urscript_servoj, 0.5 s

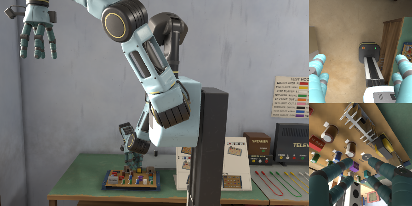R joints 19 -11 75 99 -35 -114 55, 186 -441 96, -30 29 -91, -69 -72 0, 24, tips 18 -20 131, 19 20 131, -19 20 131, -19 -20 131. L joints 156 14 -140 56 -28 110 -65, 461 181 708, 0 0 -100, 0 -100 0, 112, tips 19 66 131, 19 -66 131, -19 -66 131, -19 66 131. Torso joints 835. Base. Camera 156 962 702, -5 -98 -17, -100 4 3
servoj([0.3294, -0.1873, 1.3150, 1.7251, -0.6092, -1.9889, 0.9571]) # right
rq_move(201) # right
set_thumb([0.018, -0.020, 0.131]) # right
set_index([0.019, 0.020, 0.131]) # right
set_middle([-0.019, 0.020, 0.131]) # right
set_ring([-0.019, -0.020, 0.131]) # right
servoj([2.7176, 0.2430, -2.4388, 0.9827, -0.4804, 1.9258, -1.1426]) # left
rq_move(0) # left
set_thumb([0.019, 0.066, 0.131]) # left
set_index([0.019, -0.066, 0.131]) # left
set_middle([-0.019, -0.066, 0.131]) # left
set_ring([-0.019, 0.066, 0.131]) # left
set_torso([0.835])
set_base([0.000, 0.000, 0.0000])

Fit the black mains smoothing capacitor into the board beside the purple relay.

servoj([0.3150, -0.1271, 1.2736, 1.6677, -0.7282, -1.9178, 0.5820]) # right
rq_move(202) # right
set_ring([-0.019, -0.020, 0.132]) # right
servoj([2.7183, 0.2442, -2.4390, 0.9866, -0.4805, 1.9232, -1.1417]) # left
set_base([0.000, 0.000, 0.0001])
